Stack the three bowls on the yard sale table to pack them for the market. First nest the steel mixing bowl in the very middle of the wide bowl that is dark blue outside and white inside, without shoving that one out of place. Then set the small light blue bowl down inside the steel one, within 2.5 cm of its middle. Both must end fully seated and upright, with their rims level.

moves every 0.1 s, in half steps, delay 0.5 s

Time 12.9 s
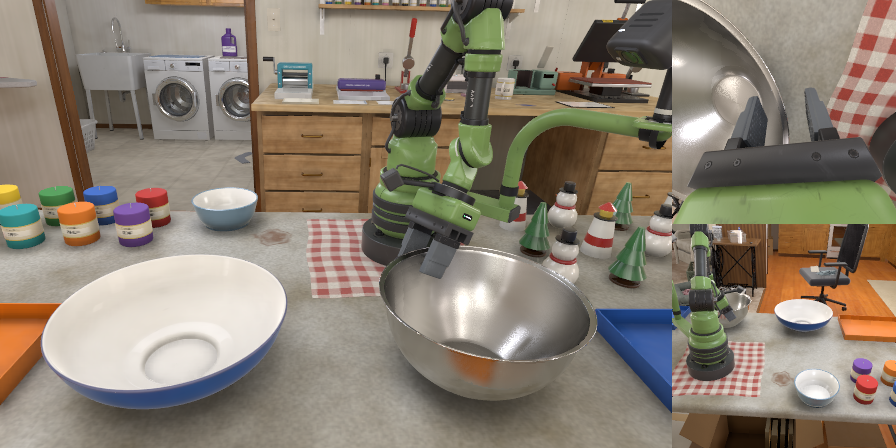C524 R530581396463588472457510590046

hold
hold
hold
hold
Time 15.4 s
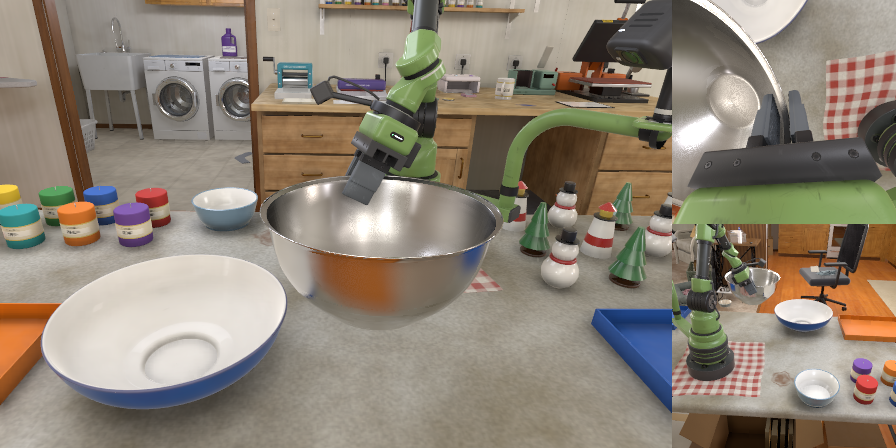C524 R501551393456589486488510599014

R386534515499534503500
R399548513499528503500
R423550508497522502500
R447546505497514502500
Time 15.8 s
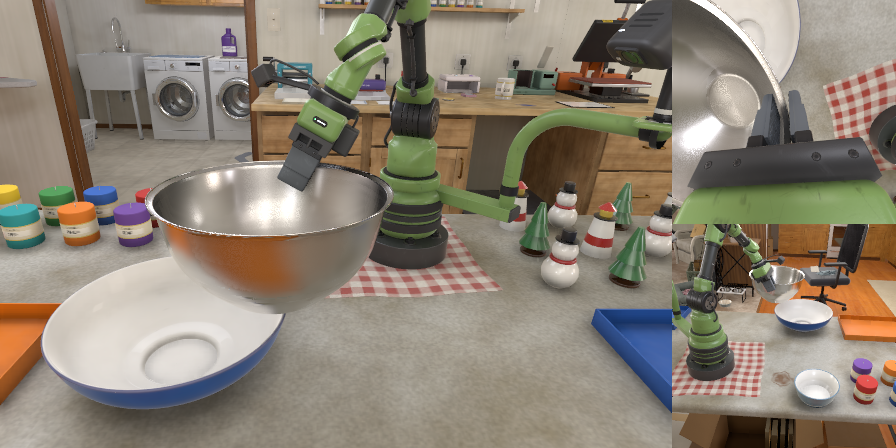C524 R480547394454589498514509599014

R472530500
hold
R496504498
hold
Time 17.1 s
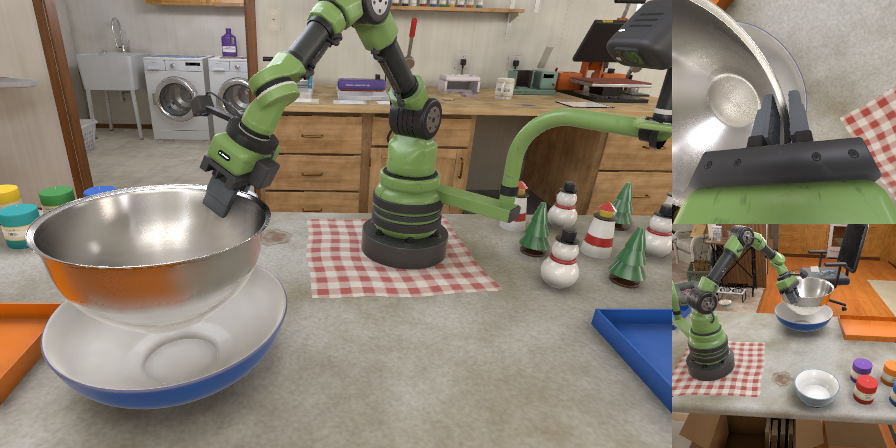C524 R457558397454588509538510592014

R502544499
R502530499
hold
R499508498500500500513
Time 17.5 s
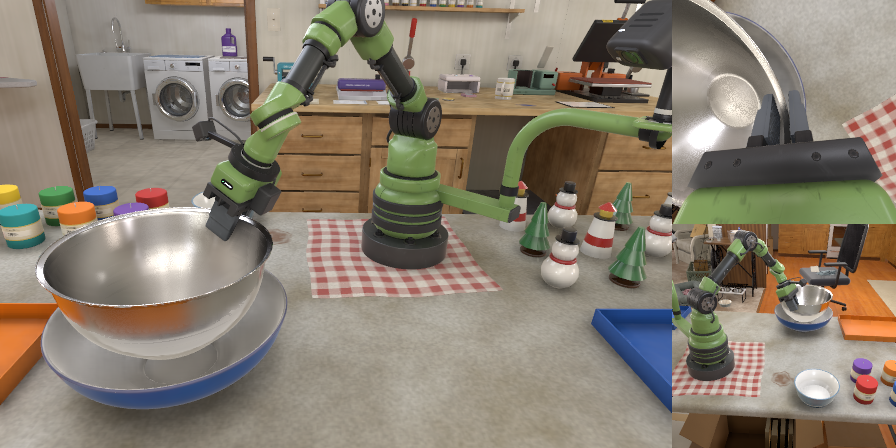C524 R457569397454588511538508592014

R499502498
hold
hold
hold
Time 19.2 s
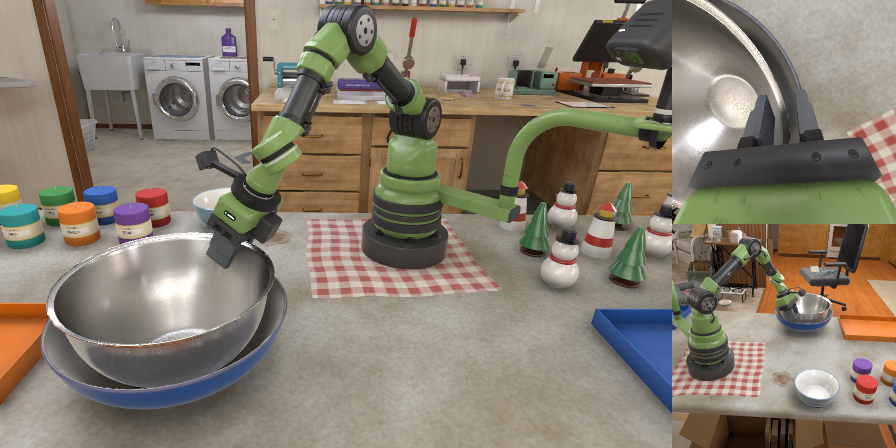C524 R457578397454588512538507592027

R493450592495530499507
R476474618493538500500
R469490627493544500505
R469500629492546502500
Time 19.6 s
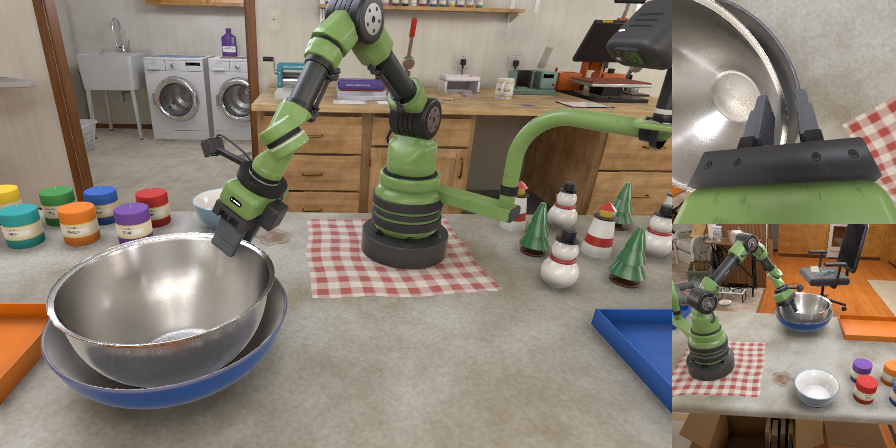C524 R460571397454588512539507592027

R473506629492546502506
R478512626492546502500
R484518623493548504505
R488522623493548504500
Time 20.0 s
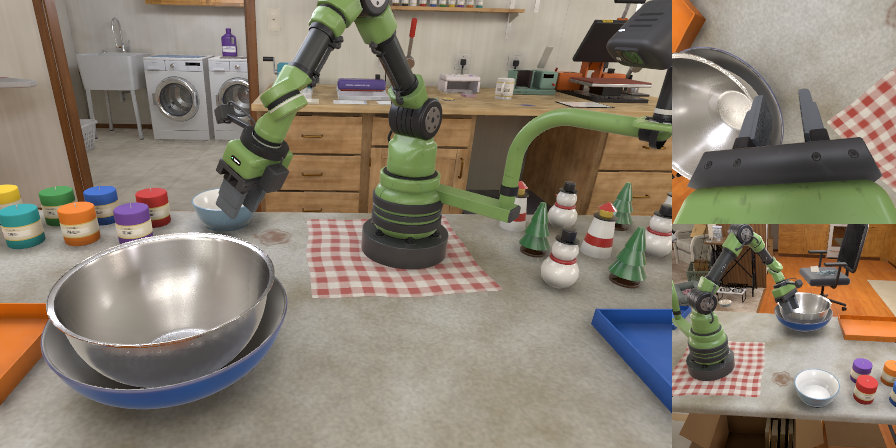C524 R459563413457589516554511584039

R493524622493548504504
R498528624493548504500
R502532624493548504500
R506536626494546506500
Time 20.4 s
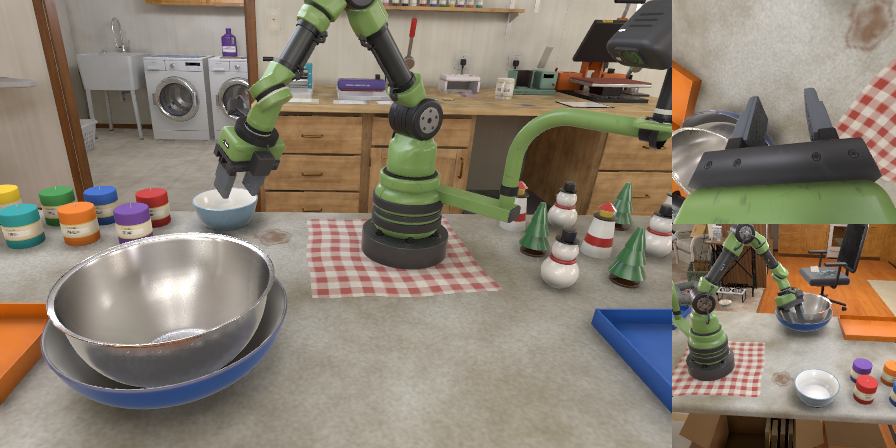C524 R454564434462590522574515566050

R508540625496546505500
R510546621496542505500
R509548615496538505500
R506544594498530504500
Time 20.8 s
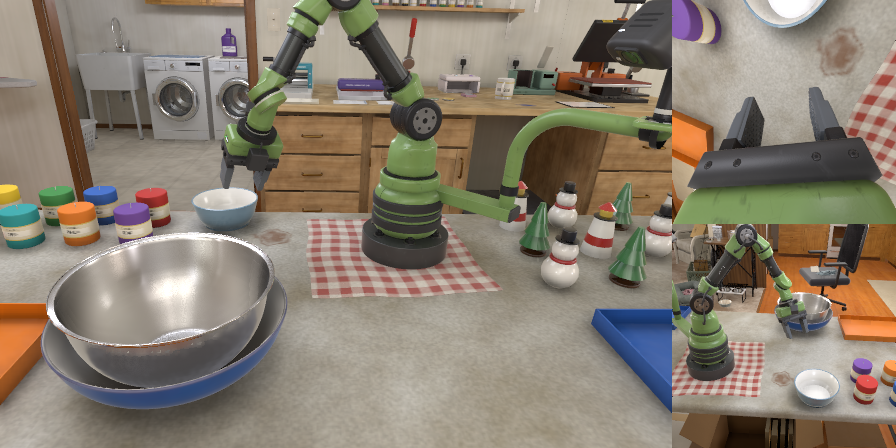C524 R453568455467590528589520542054

R503534568499522503500
R500522539
R499512519501506502500
R500504507
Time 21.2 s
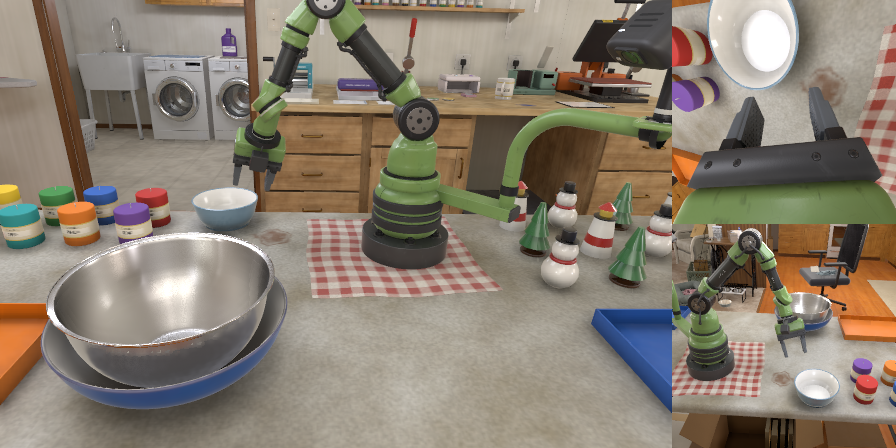C524 R454575475472590533596523518054

hold
hold
hold
R498512504
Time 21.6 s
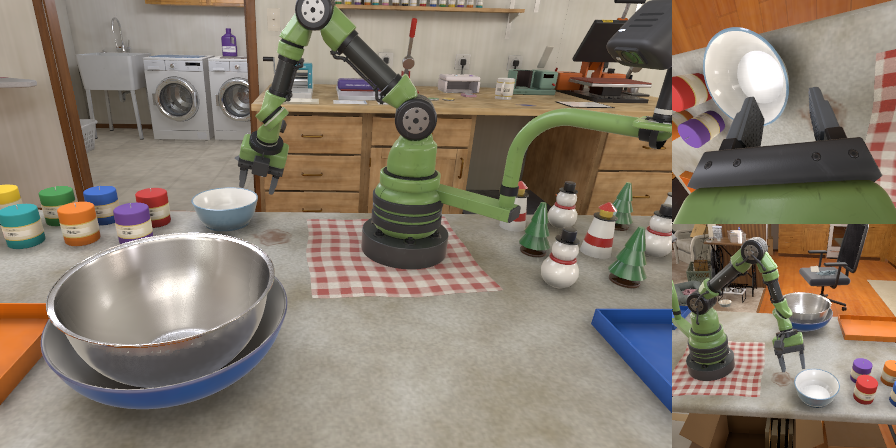C524 R455581486475590535597525506054

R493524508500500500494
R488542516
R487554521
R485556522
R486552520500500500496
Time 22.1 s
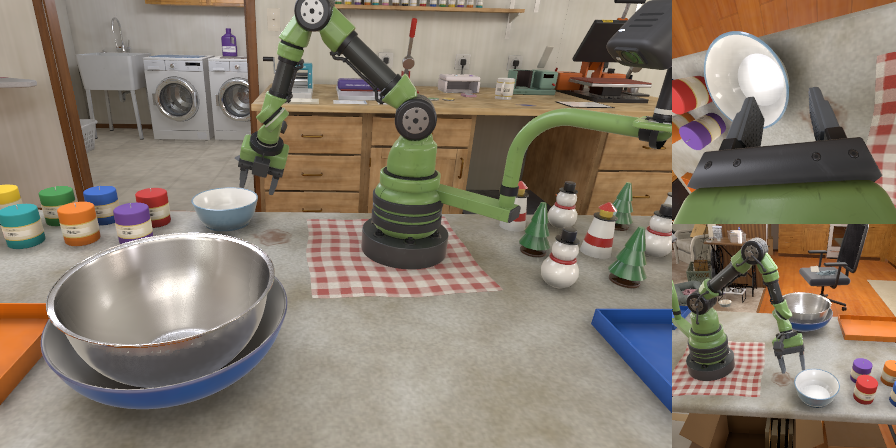C524 R455581487474590536597525505054

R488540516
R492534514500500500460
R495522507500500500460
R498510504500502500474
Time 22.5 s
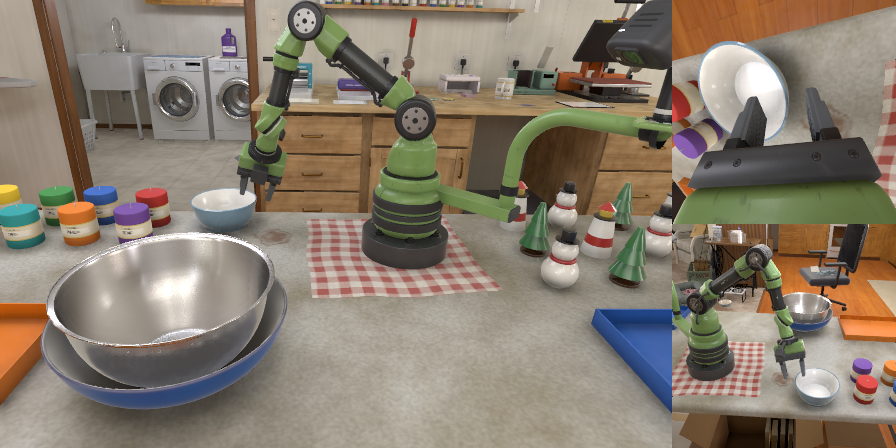C524 R453587489474590536597525505048

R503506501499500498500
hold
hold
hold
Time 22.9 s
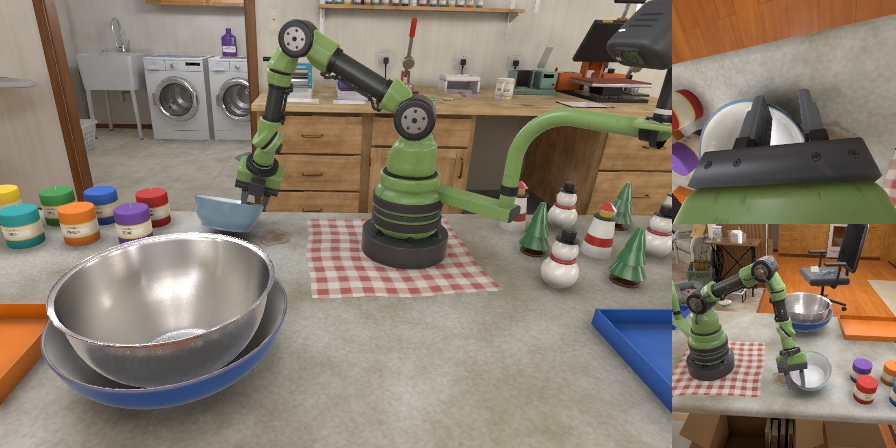C524 R451594492474590536597525506026

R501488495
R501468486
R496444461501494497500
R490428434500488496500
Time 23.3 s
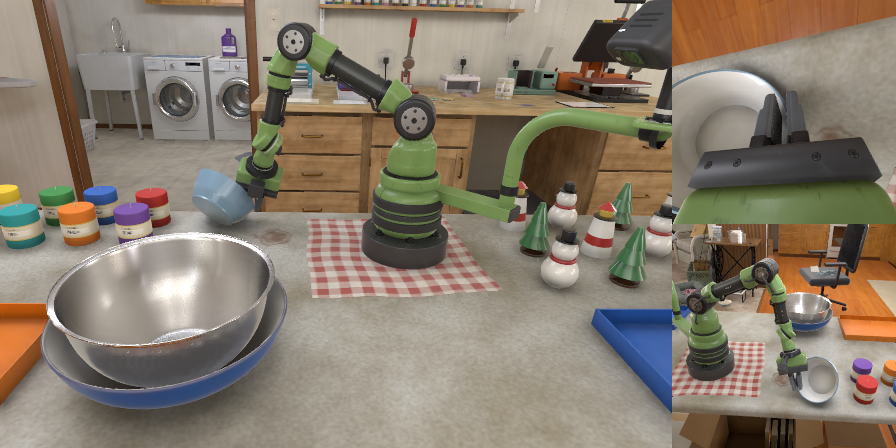C524 R450595493473590535596527505010

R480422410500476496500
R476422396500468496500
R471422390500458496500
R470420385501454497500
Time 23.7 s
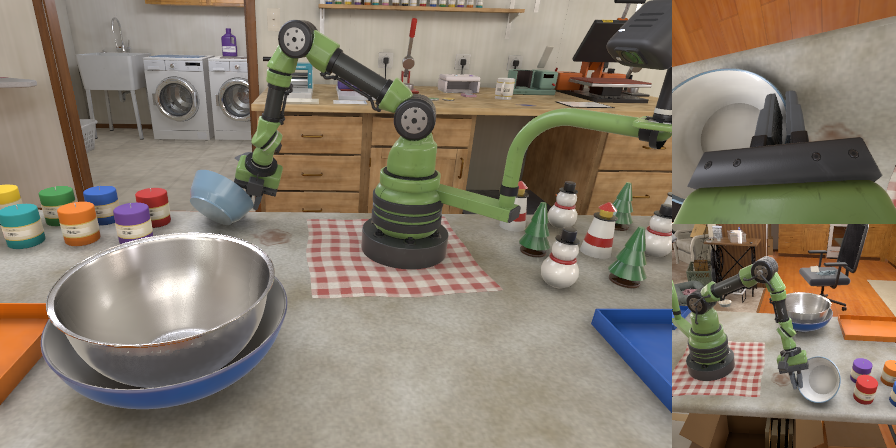C524 R450593492473589536596527505008

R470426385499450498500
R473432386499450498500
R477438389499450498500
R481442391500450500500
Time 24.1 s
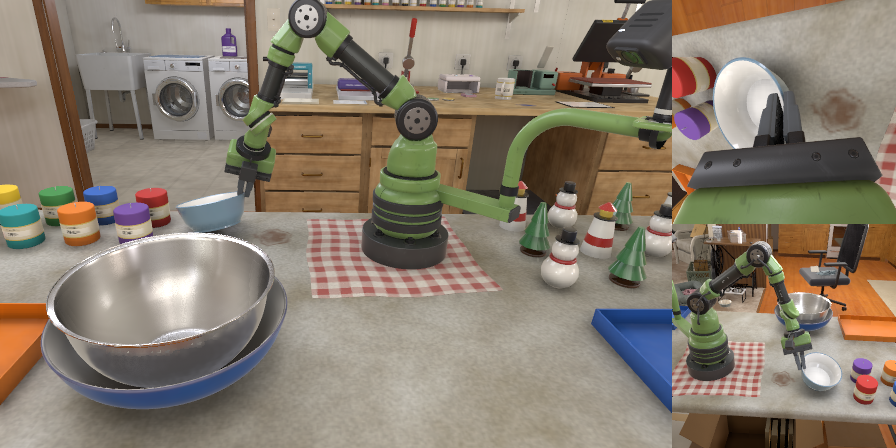C524 R447581479471590534596525515004

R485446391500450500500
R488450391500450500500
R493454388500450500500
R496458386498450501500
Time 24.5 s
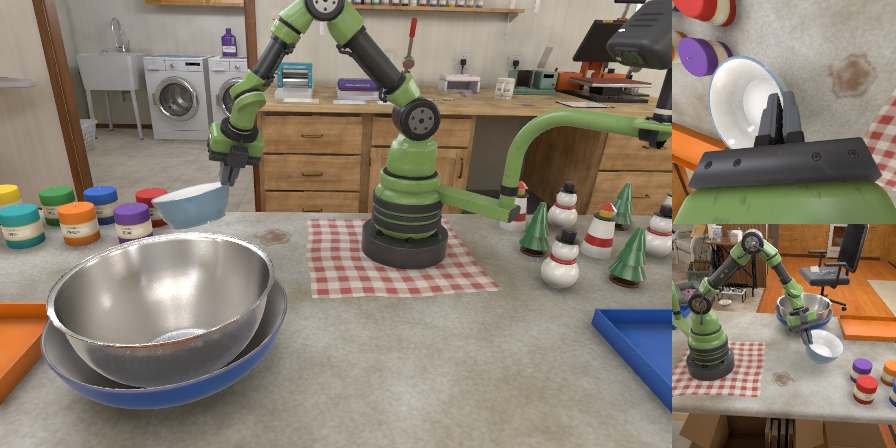C524 R443569461466590526589522541004

R502462383498450501500
R505468381500450500500
R509476377500450500500
R517486370499448498500
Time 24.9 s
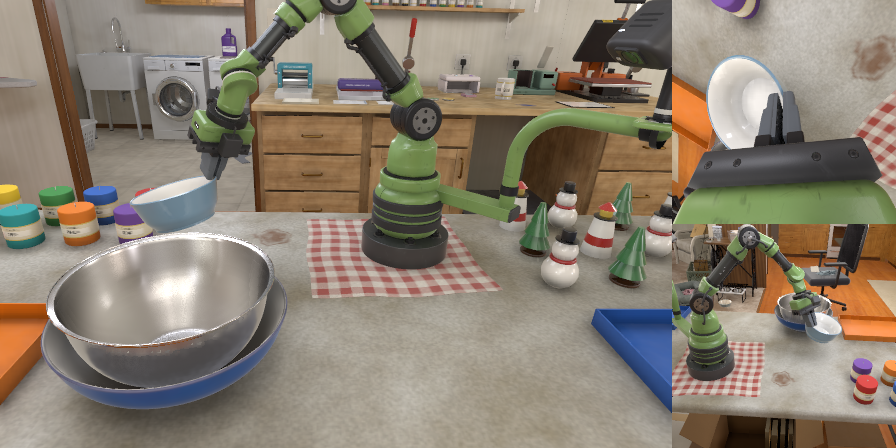C524 R440560443462591516574520565004

R523500364499448498500
R525514368499450498500
R523536376500456500500
R522554390497460499500
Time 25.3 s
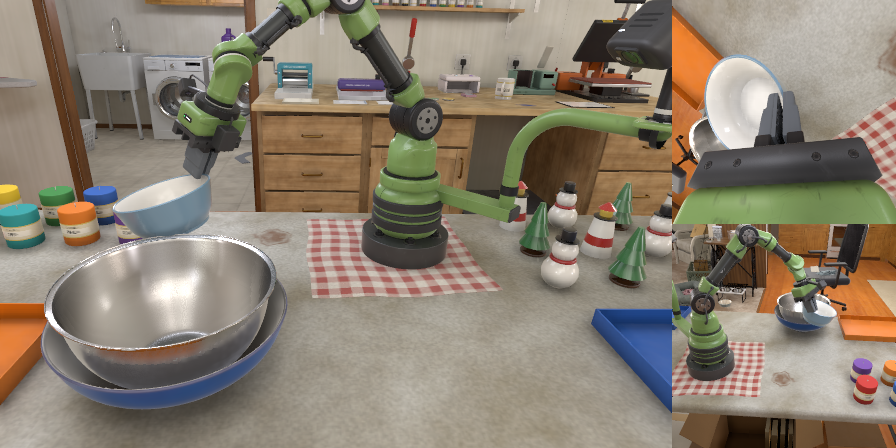C524 R440554424459591506553518583003

R514560418498468501500
R507552445497478499500
R503534470497488499500
hold
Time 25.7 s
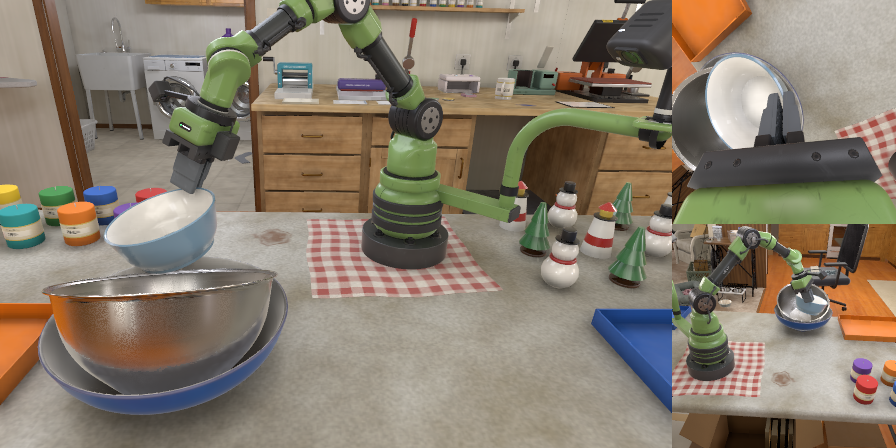C524 R443554402460592495526516595004

hold
hold
hold
R499486503
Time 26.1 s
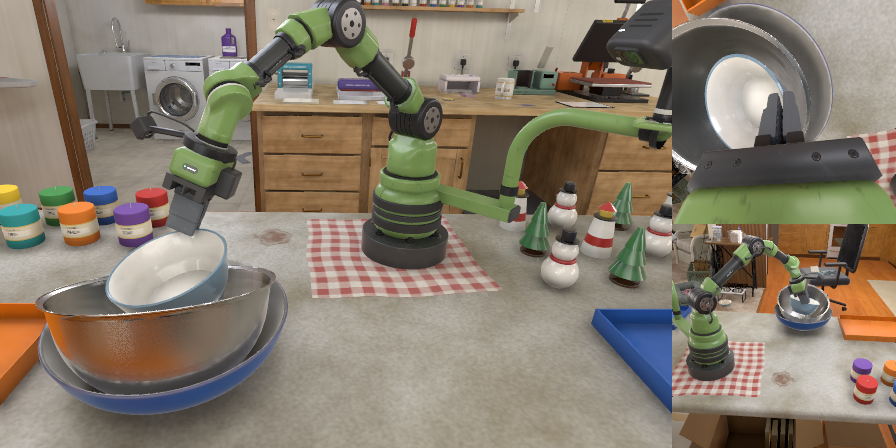C524 R446564386462592488507515599004

R497474506
R497460518
R495454531
R497450546498506501500
R498454557498512501500
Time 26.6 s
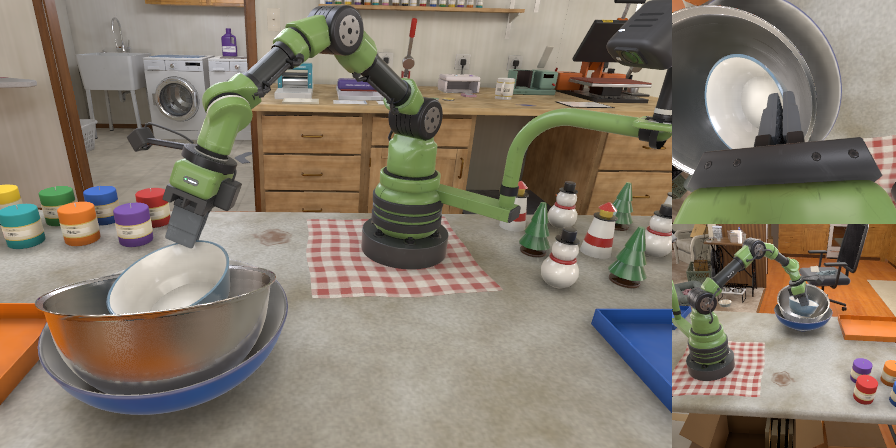C524 R446566385463592487505516599004

R500460567498520501500
R502468575497524499500
R503474577497526499500
R505480576499526498500
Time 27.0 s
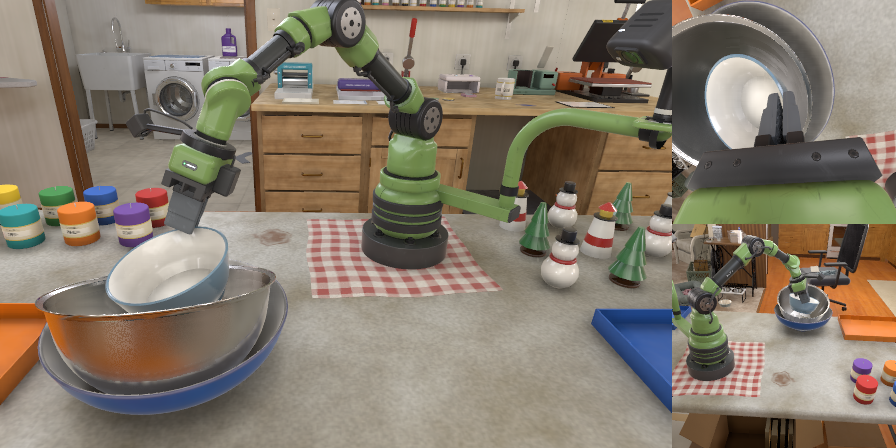C524 R445561387463592487505516599004

R506486573500526500500
R507490572500528500500
R505494569498528501500
R506498566497528499500
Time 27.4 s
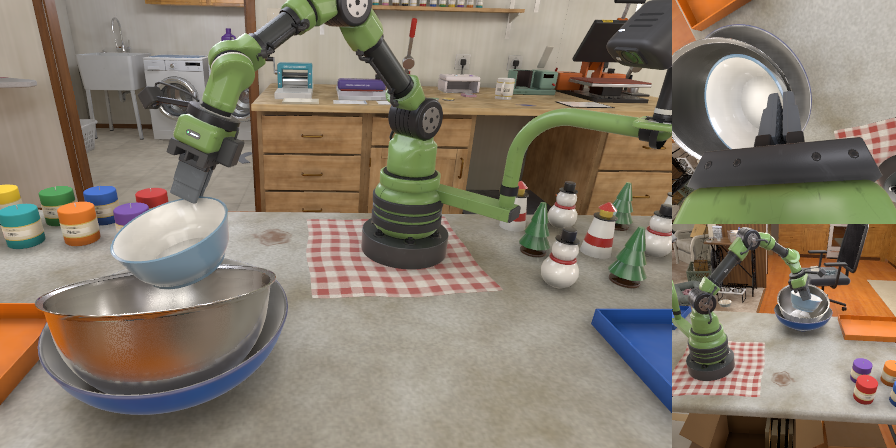C524 R445554398461592490514517598004

R505502564497526499500
R507504563499526498500
R506506561500526500500
R506510561500528500500
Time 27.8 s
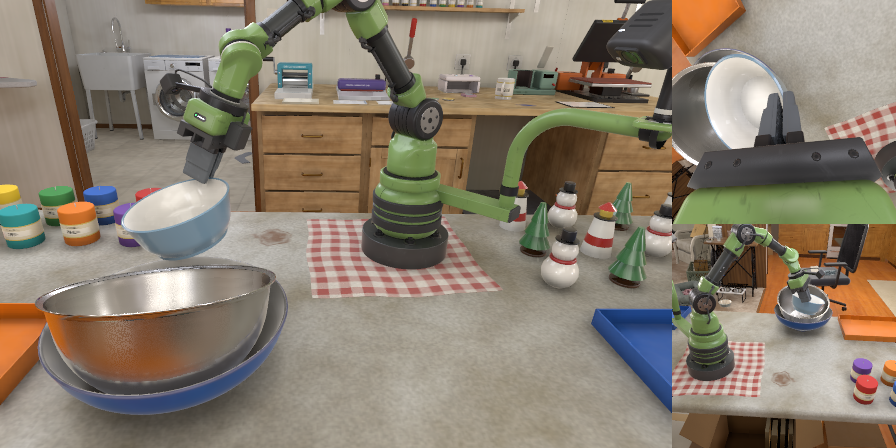C524 R446551411460592496529516594003

R505516560498528501500
R504520558498526501500
R505526557498526501500
R505534553498526501500
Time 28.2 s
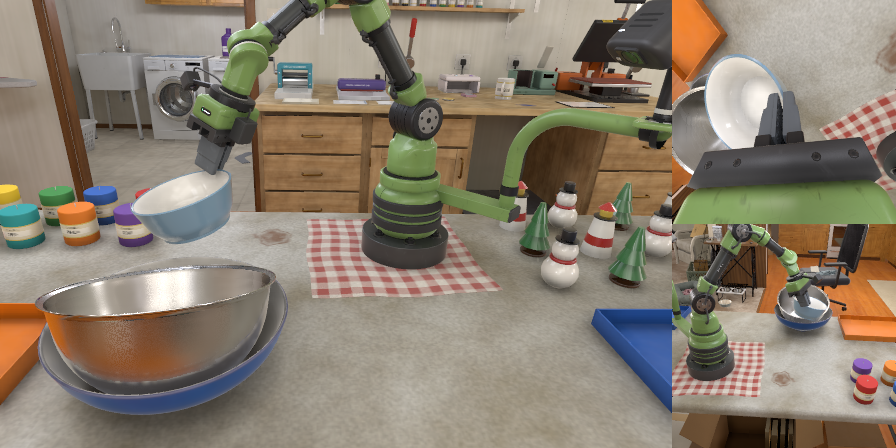C524 R447551422460592502543517589003

R507546547500526500500
R505556541500526500500
R507562528497524499500
R507564517497520499500
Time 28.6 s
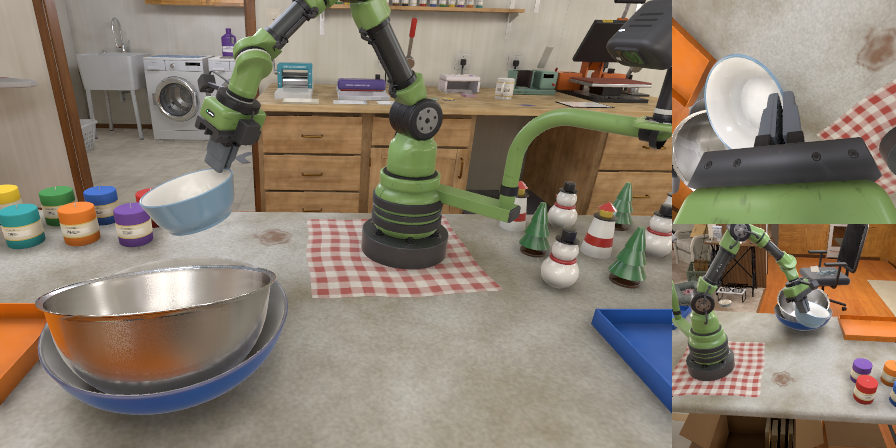C524 R448554433461592509557517580003

R507562508498516501500
R505558501498512501500
R503548498
R503538498
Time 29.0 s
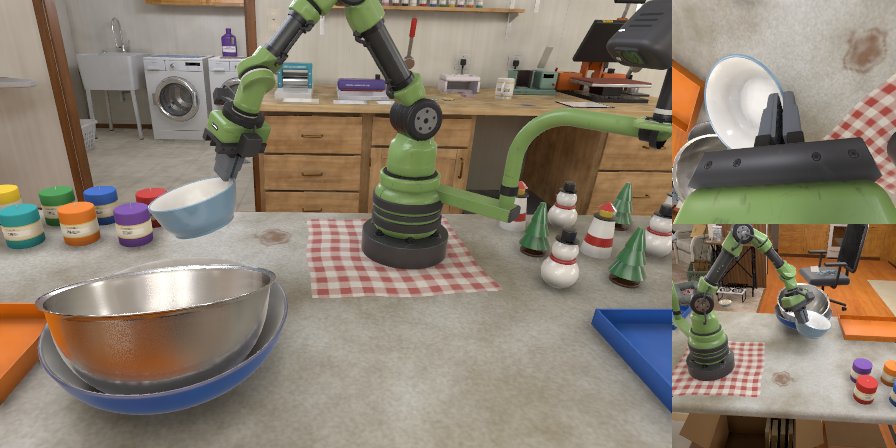C524 R448562441463592515569516571003

R502522499
hold
hold
hold
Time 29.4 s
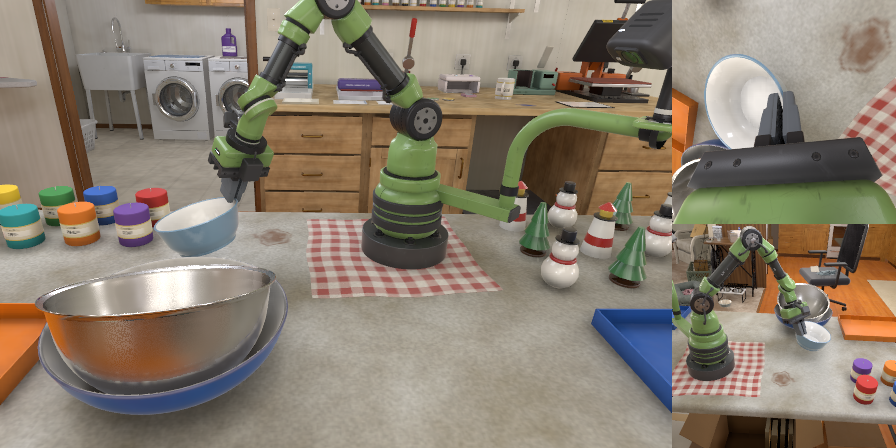C524 R449573444465592519576516563003

hold
hold
R497496499499500503500
hold
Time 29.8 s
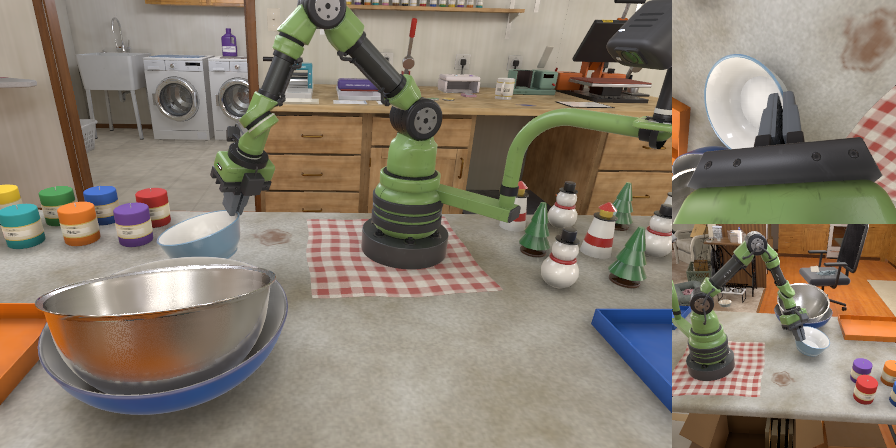C524 R450578444466592519577516562003

hold
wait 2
R499502498499500503500
R502506499500500507500
R502514499502500511500
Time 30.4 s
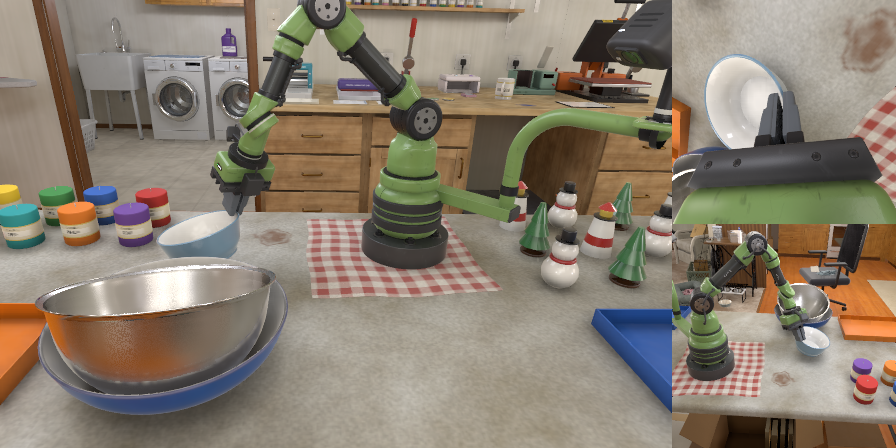C524 R449578444465592519577517562003

R504518500501500513500
R505524501503502517500
R504526500502500520500
R503526498503500521500
R502526496500500521500
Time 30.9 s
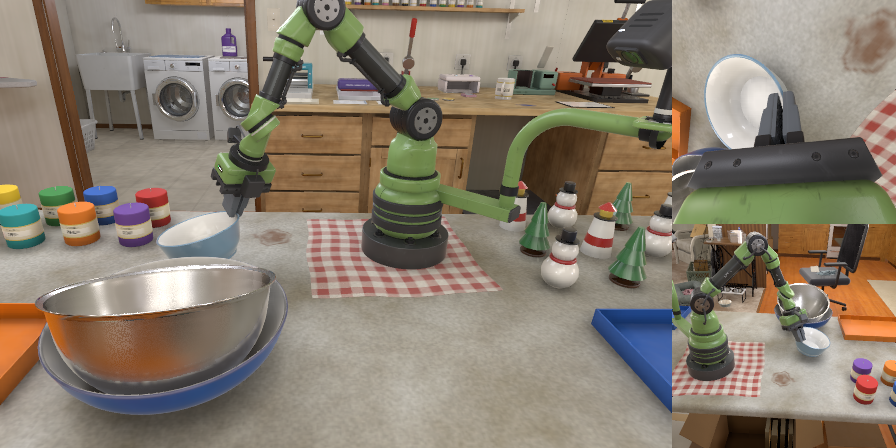C524 R449579444463591520577518562003

R501524495499500519500
R500520496498500517500
R501516497498500513500
R501512497499500510500
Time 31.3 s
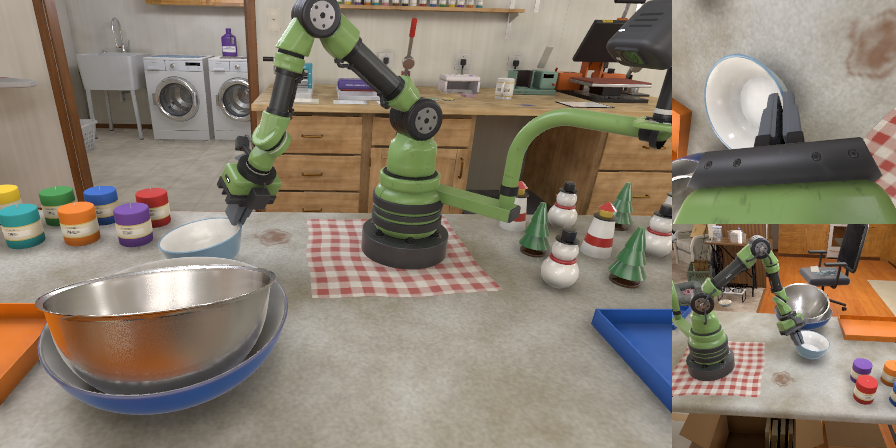C524 R450583444455586522575523562003

hold
R500504500501500502524
hold
R500500500
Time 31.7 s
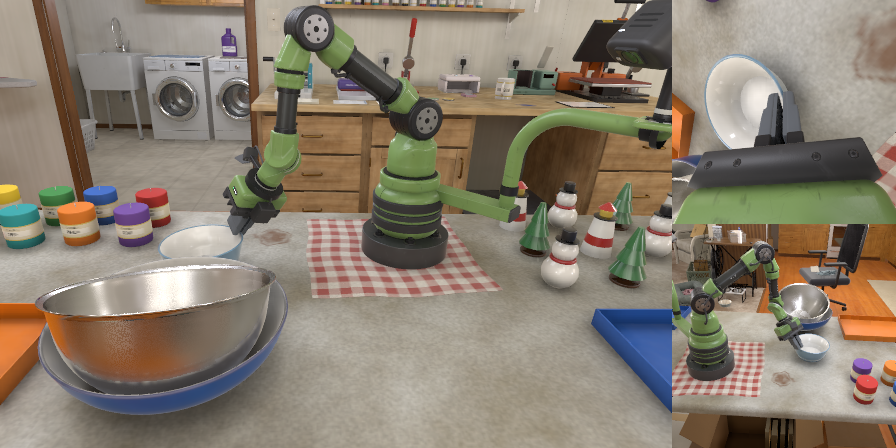C524 R451588444446581523572530562003

hold
hold
hold
hold
